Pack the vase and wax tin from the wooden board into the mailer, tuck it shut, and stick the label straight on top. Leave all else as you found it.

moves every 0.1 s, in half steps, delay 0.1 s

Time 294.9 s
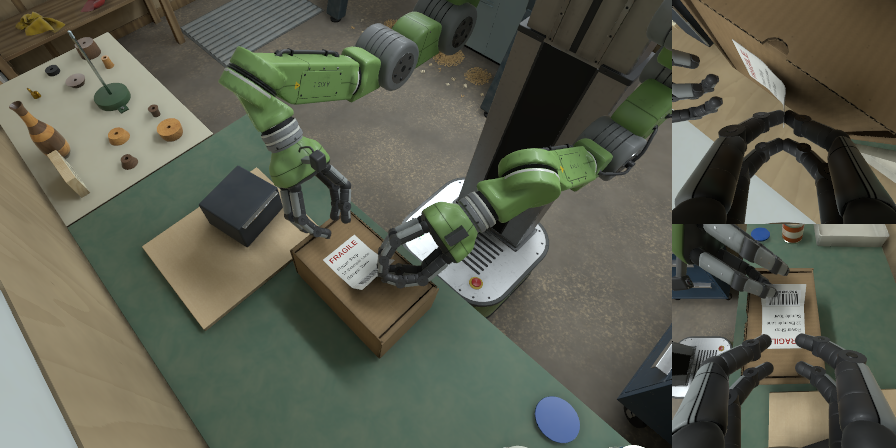C559 R493653336539579452426496433026t518479647i518521647m482521647r482479647e520632415 L515655317417542463556557440000t519505646i518494646m482494645r482505645e624660381

R535530464
R531530469
R519530483
R507524496
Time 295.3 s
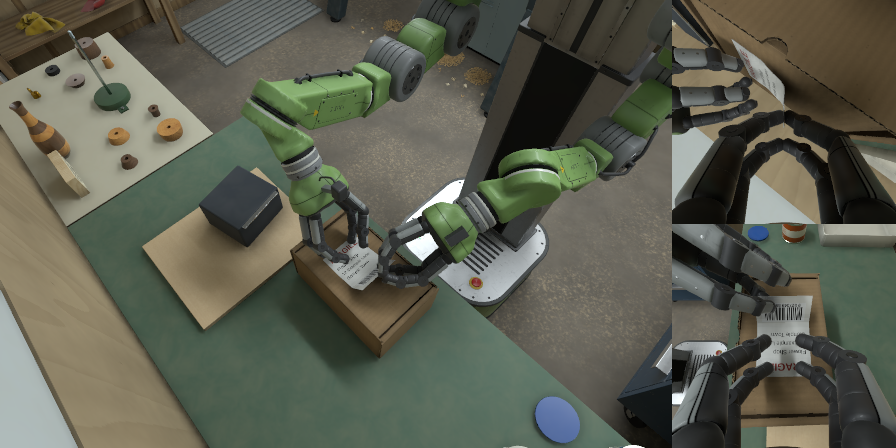C559 R499659329539579452426496433026t518479647i518521647m482521647r482479647e523635413 L515655317417541463556558440000t519505646i518494646m482494645r482505645e624660381

R501514502
hold
R499514502
hold
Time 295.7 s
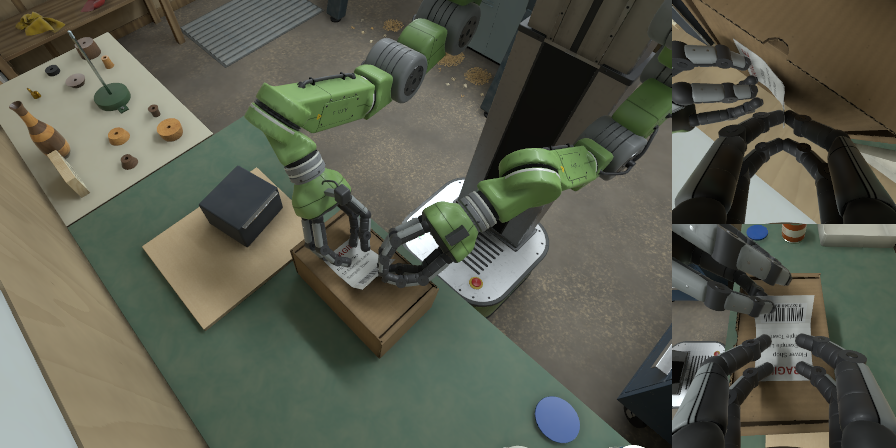C559 R499660329538579452426495433026t518479647i518521647m482521647r482479646e524637413 L515655317417541463555558440000t519505646i518494646m482494645r482505645e624660381

Lt500490495i500513494m500514494r500486494
Lt500497498i500505498m500505498r500495498
Lt500501500i500499500m500499500r500501500
Lt500501500i500499500m500499500
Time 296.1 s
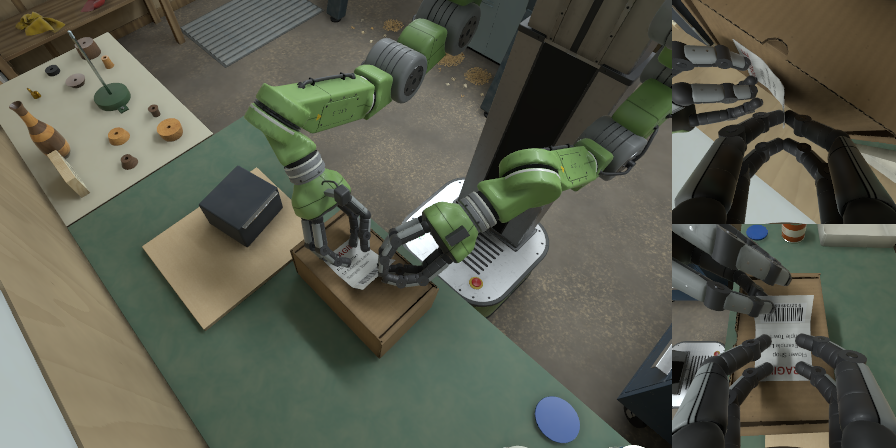C559 R499660329538579452426495433026t518479647i518521647m482521647r482479646e524637413 L515655317417541463555558440000t519506646i518494646m482493646r482506646e624660380

Rr500500501 Lt500502500i500498500m500498500r500501500
Lt500502500i500497500m500498500r500502500
Lt500506500i500494500m500495500r500505500
Lt500509500i500493500m500494500r500508500
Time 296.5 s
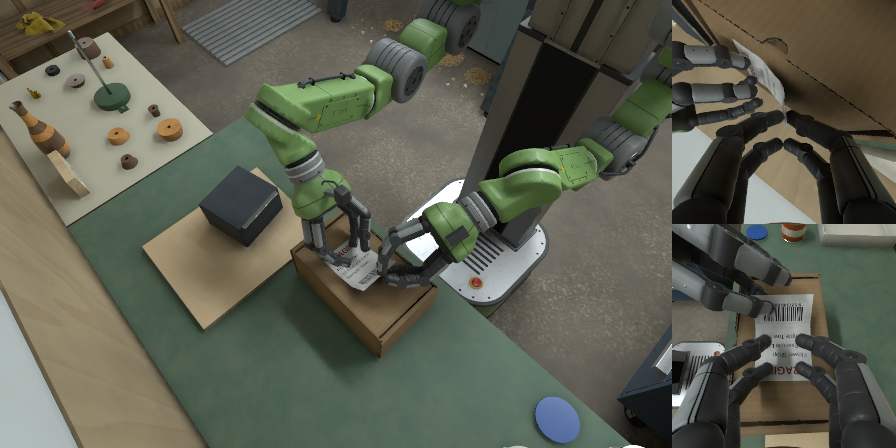C559 R499660329538579452426495433026t518479647i518521647m482521647r482479646e524637413 L515655317417541463555558440001t519508646i518491646m482491646r482508646e624660380

Lt500510500i500494500m500494500
Lt500507500
Lt500505500r500503500
hold
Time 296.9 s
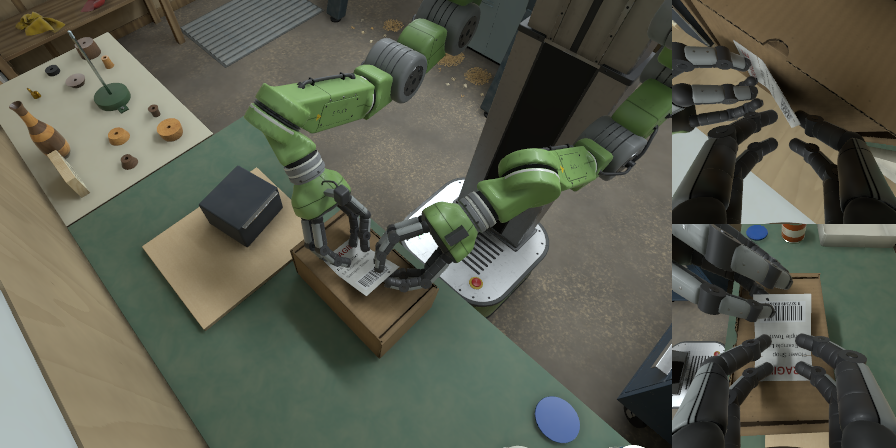C559 R499660329538579452426495433026t518479647i518521647m482521647r482479646e524637413 L515655317417541463555558440017t519518646i518485646m482485646r482515646e624660380

Rr500500502
Lt499501501
Lt499500501
Rm500500499 Lt499499501
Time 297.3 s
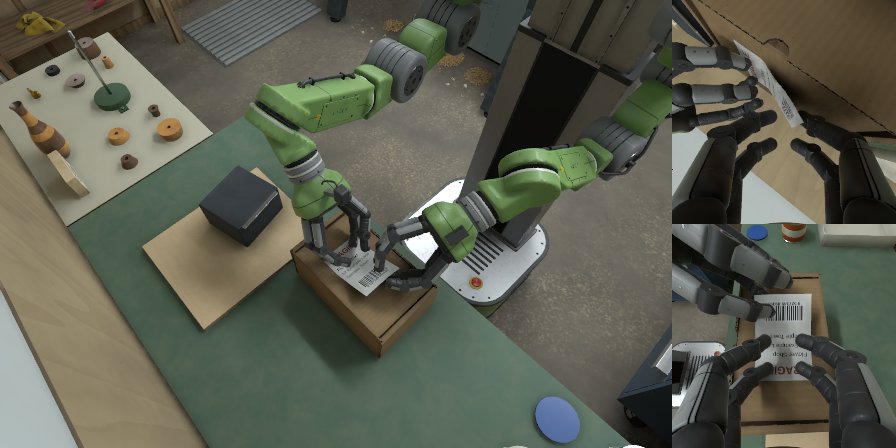C559 R499660329538579452426495433026t518479647i518521647m482521647r482479647e524636413 L515655317417541463555558440019t519519646i518484646m482485646r482516646e624660380

L502498499
L504494499t500497500
Rr500499501 L509490498
Rm500500501 L511486497
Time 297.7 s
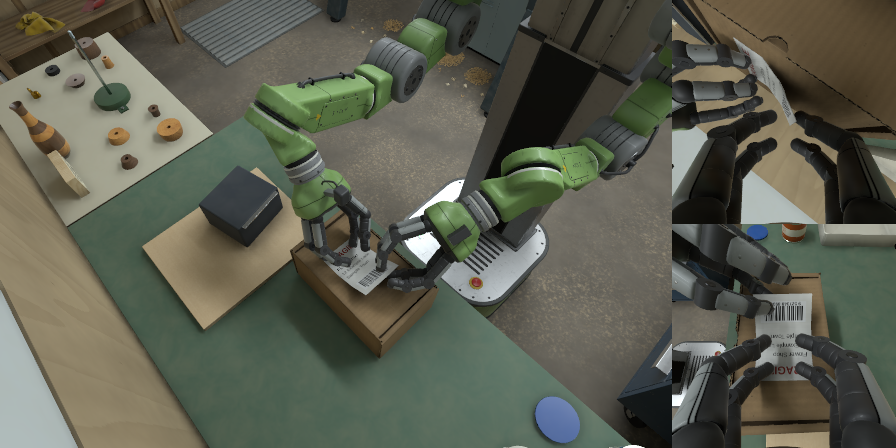C559 R499660329539579452426496433026t518479647i518521647m482521646r482480647e523636413 L516654317417541463555558440017t518517647i518484646m482485646r482516646e624660381

L514482495
L516480496
L513484497
Rr500499501
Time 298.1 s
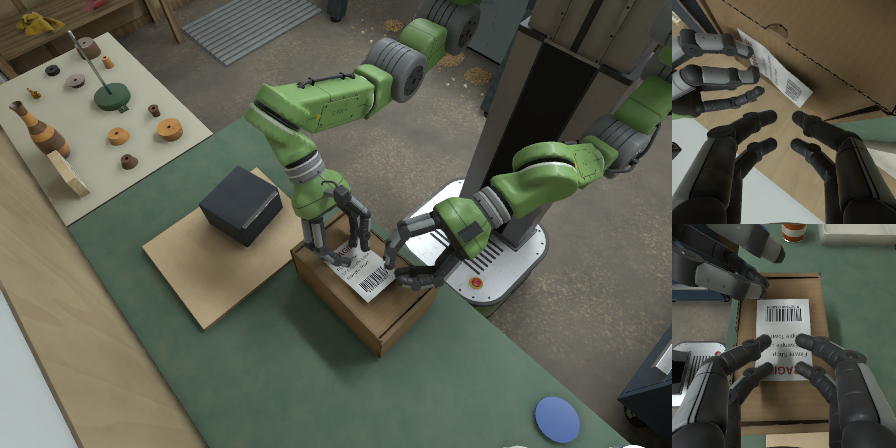C559 R499660329539579452426496433026t518479647i518521647m482521646r482479646e523636413 L519650316417541463555558440016t518516647i518484646m482485646r482516646e625659381

hold
Rr500498501
L500498500
R502506501 L507490491
R504492499 L520478479
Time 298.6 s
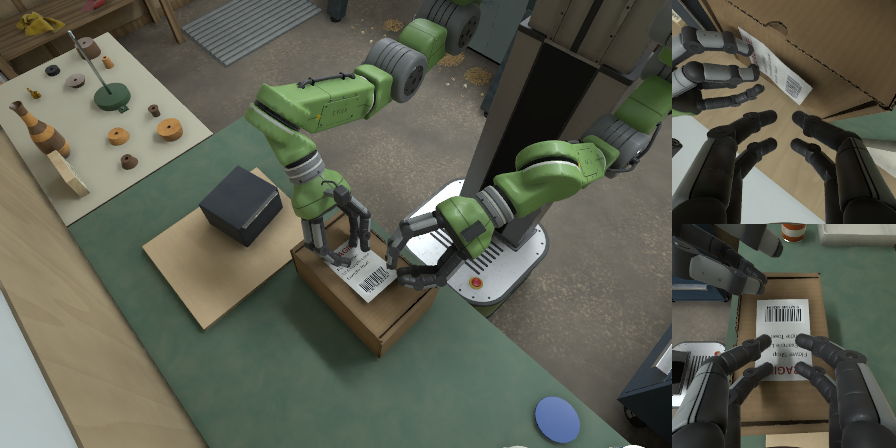C559 R499660329538579452426495433026t518479647i518521647m482520646r482479646e523636413 L519649316417541463555557440016t518516647i518484646m482485646r482516646e625659381

R513488489m500501500 L535468462
R528490474r500500501 L552462448
R530502475r500501500 L561460438
R518516488r500501499 L564462435
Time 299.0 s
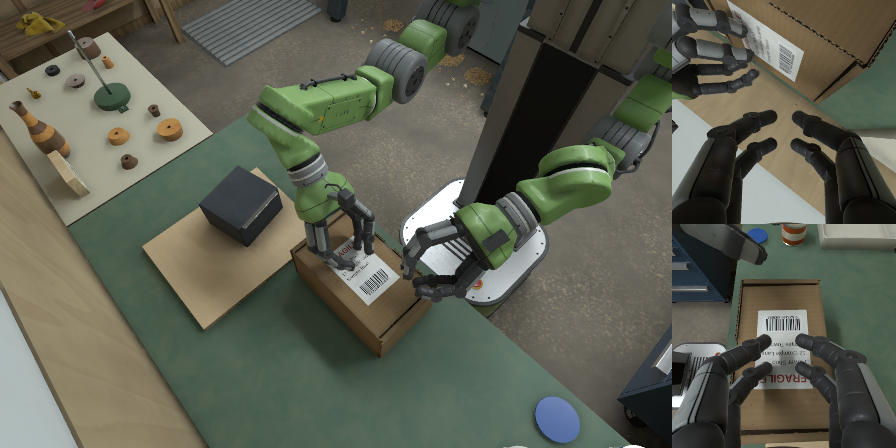C559 R503659325539579452426496433026t518479647i518521647m482521647r482478648e525636410 L528642306417541463555558440016t518516647i518484646m482485646r482516646e624656377

R505518497 L555468443
R499514502 L543474456
R500506500 L526486472
R502492499 L510494488
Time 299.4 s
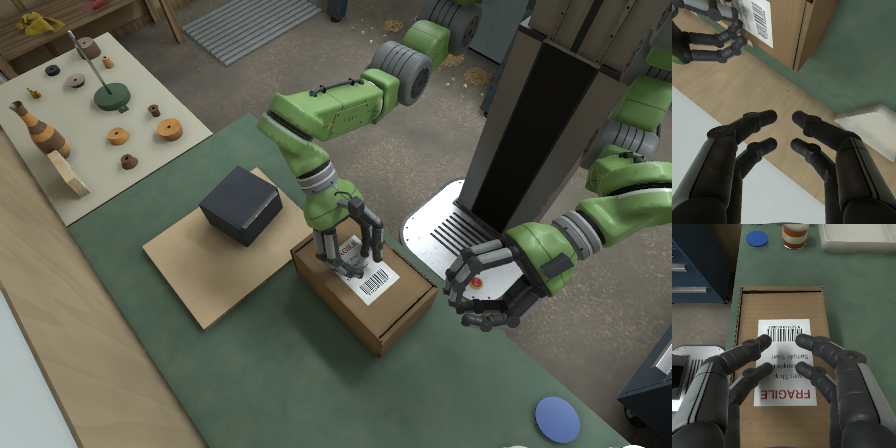C559 R504660324538579452426495433026t518479647i518521647m482521646r482479646e526636410 L538636295417541463555558440016t518516647i518484646m482485646r482516646e623654373

R511486489 L501498498
R526490474
R527504476
R518516488
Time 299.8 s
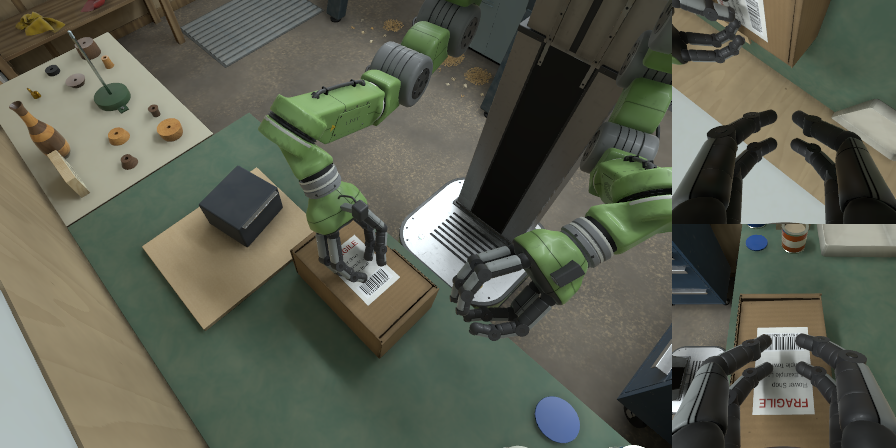C559 R508659319539579452426496433026t518479647i518521647m482522646r482479646e527635408 L539636293417542463556557440016t518516647i518484646m482485646r482516646e623654372

R504516499
R501512502
R502506501
R502492499m500499501
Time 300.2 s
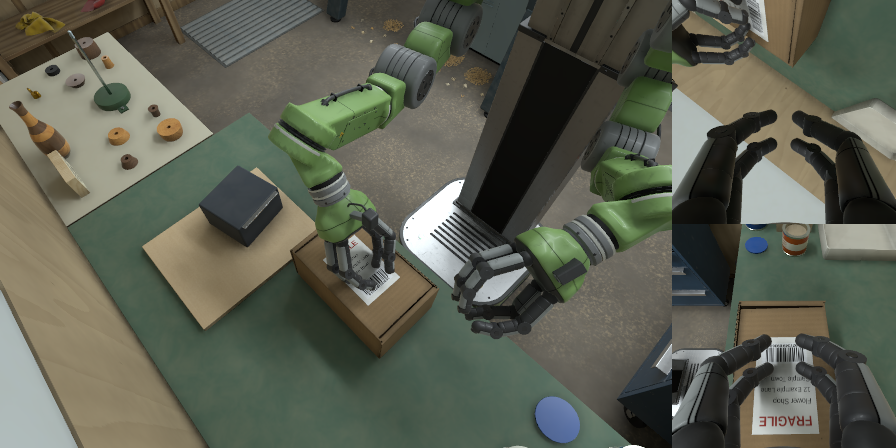C559 R509660318538579452426495433026t518479647i518521647m482522646r482479646e528636408 L540636294417541463555557440016t518516647i518484646m482485646r482516646e623654372

R512486487r500499501e501496488 Le498498499
R528490473m500499500
R530504475
R516514488
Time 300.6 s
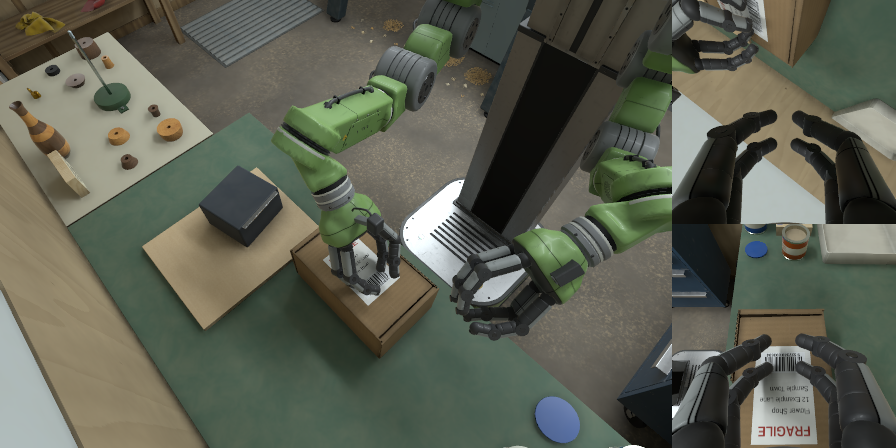C559 R512659314539579452426496433026t518479647i518521647m482521647r482478647e529635404 L539636293417542463556557440016t518516647i518484646m482485646r482516646e623653372

R504518499r500501500
Rm500501500
hold
hold
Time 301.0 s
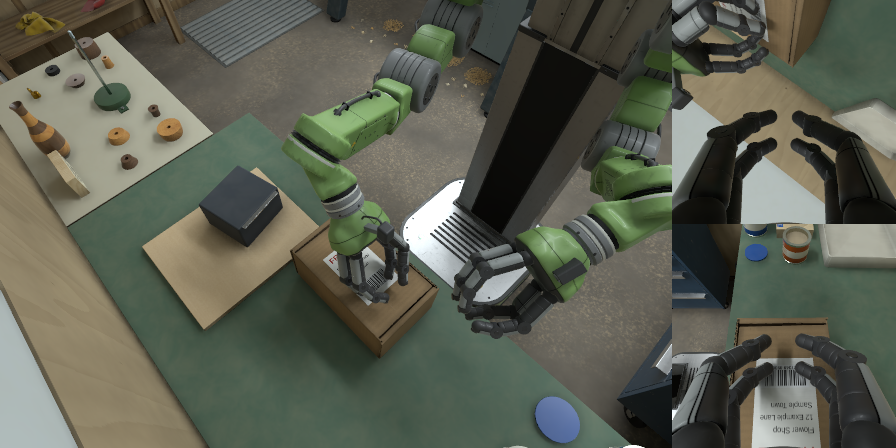C559 R514660313539579452426495433026t518479647i518521647m482521646r482479646e529635404 L540635294417541463555557440016t518516647i518484646m482485646r482516646e623653372

hold
hold
Rr500500501 L498500501
hold
L498502499
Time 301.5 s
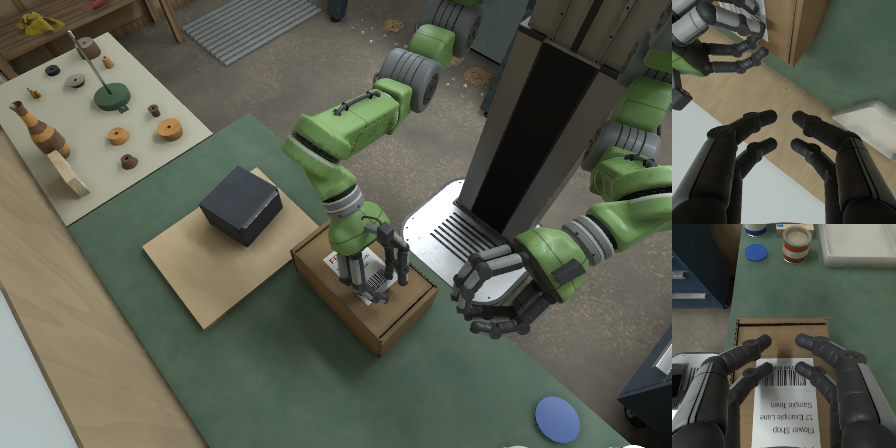C559 R514660313539579452426495433026t518479647i518521647m482521646r482479646e529635404 L539636293417541463555557440016t518516647i518484646m482485646r482516646e623653372

Rm500501501
hold
hold
R499490504t500495500i500506500m500507501r500494501 Lt500506499i500494500m500494500r500506500
R493466509t500489500i500511500m500514501r500487501 Lt500511499i500488500m500488500r500511500
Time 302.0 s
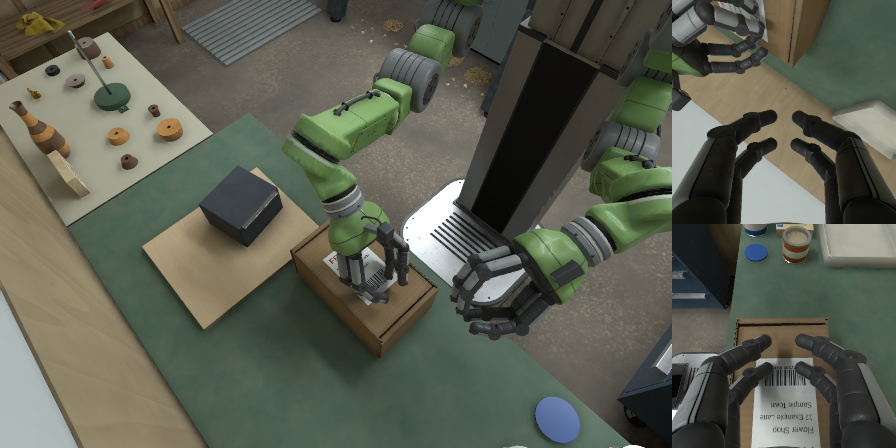C559 R514660313539579452426495433026t518479647i518521647m482521646r482479646e529635404 L539636293417541463555557440016t518516647i518484646m482485646r482516646e623654372

R476442529t500484500i500516500m500518500r500482500 Lt500514500i500486500m500485500r500514500
R458436553t500485499i500516500m500516499r500484499 Li500489500
R449436565m500509499r500490499 L502496507
R445440566t500495500r500496500
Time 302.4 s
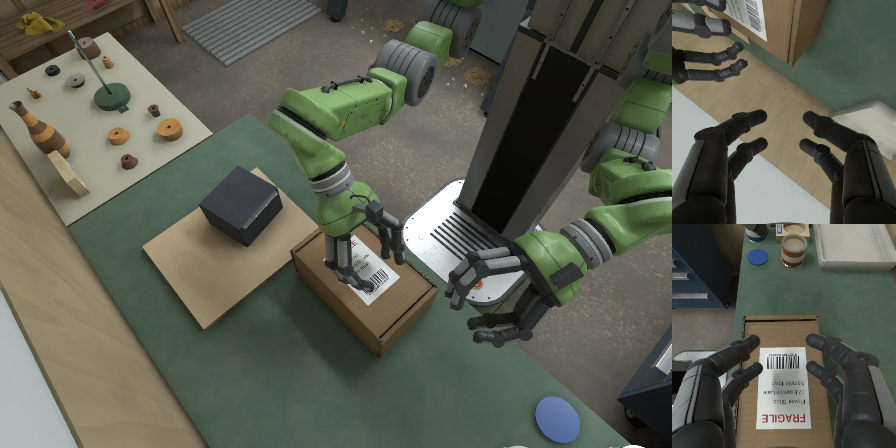C559 R509650318538579452426495433055t518464647i518535647m482537647r482463647e527631406 L539636293417542463555558440042t518529647i518472647m482471646r482529646e623654372

R452452553r500499500
R465466538e476478510 Le499498498
R482482522
hold
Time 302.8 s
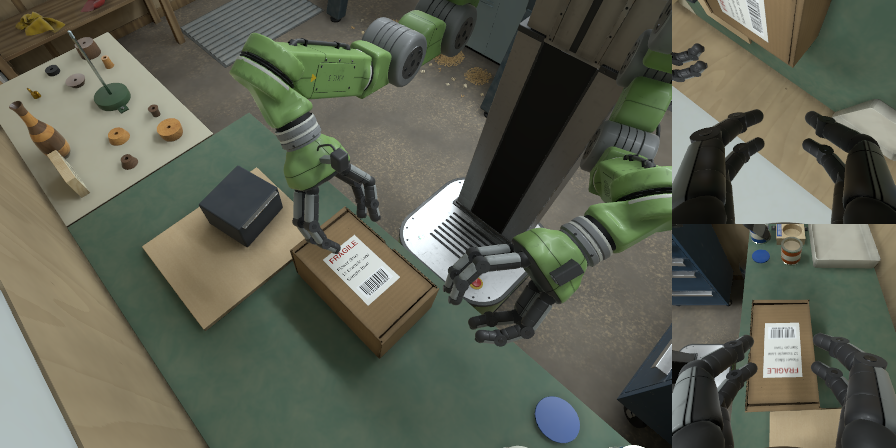C559 R499640329538579452426495433066t518459647i518541647m482541646r482459647e521624411 L539636293417541463556557440046t518531647i518469647m482469646r482531646e623653372

hold
hold
hold
R501498502
L501498502
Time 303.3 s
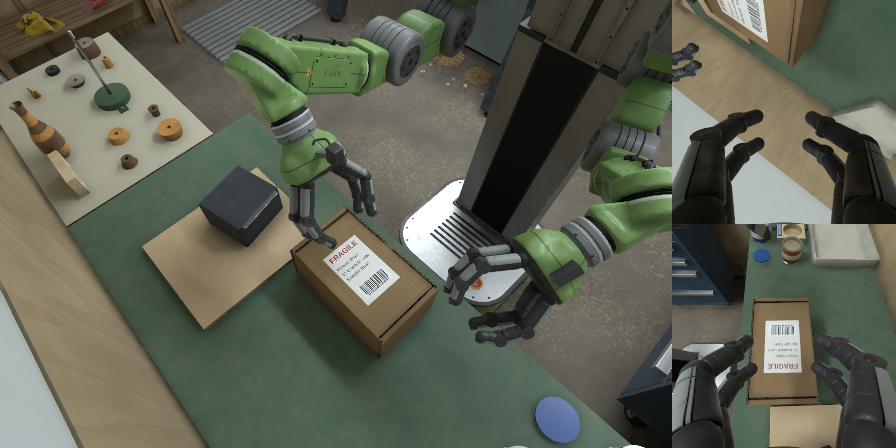C559 R498639330539579452426496433066t518459647i518541647m482541646r482459647e521624411 L539636293417541463556557440046t518531647i518469647m482469646r482531646e623653372

L503496503
hold
L501498502
hold
hold
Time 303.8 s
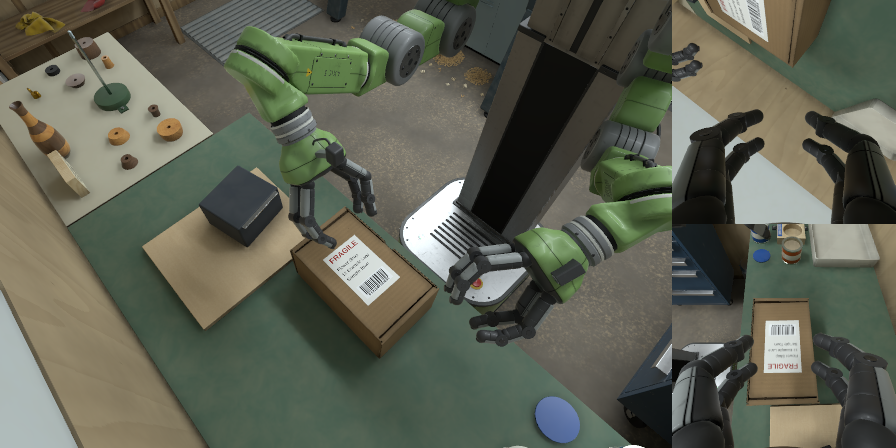C559 R498639330539579452426496433066t518459647i518541647m482541646r482459647e521624411 L539636293417541463556557440046t518531647i518469647m482469646r482531646e623653372

hold
hold
hold
hold
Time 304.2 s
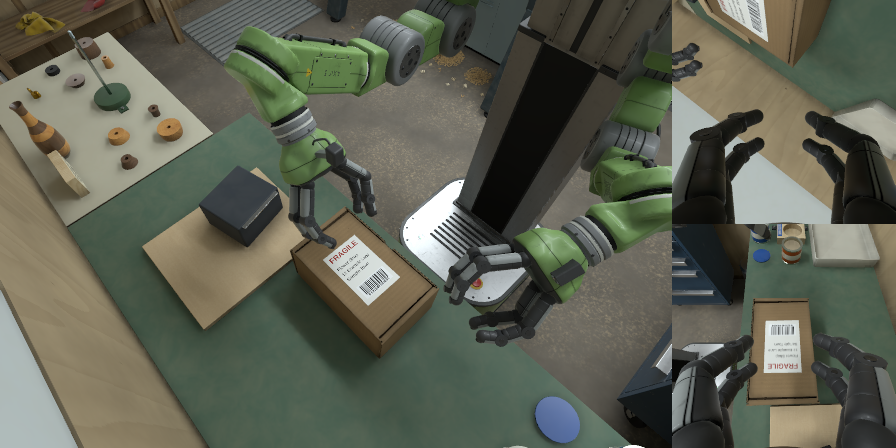C559 R498639330539579452426496433066t518459647i518541647m482541646r482459647e521624411 L539636293417542463556557440046t518531647i518469647m482469646r482531646e623653372

hold
hold
hold
hold
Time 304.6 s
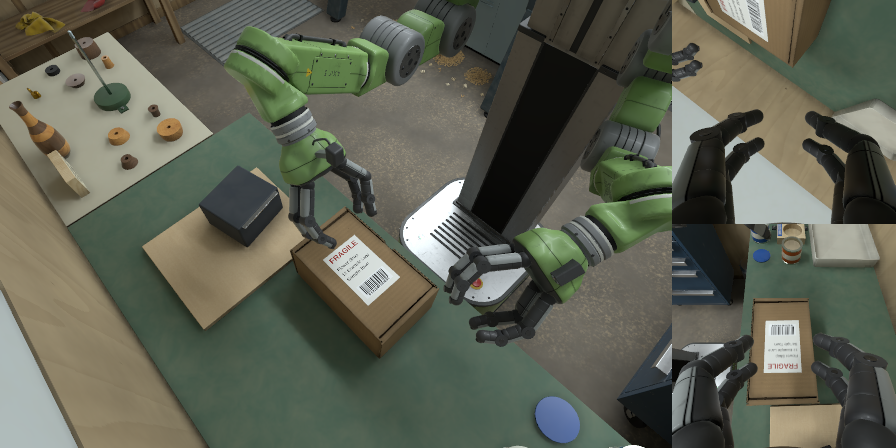C559 R498639330539579452426496433066t518459647i518541647m482541646r482459647e521624411 L539636293417541463556557440046t518531647i518469647m482469646r482531646e623653372

done
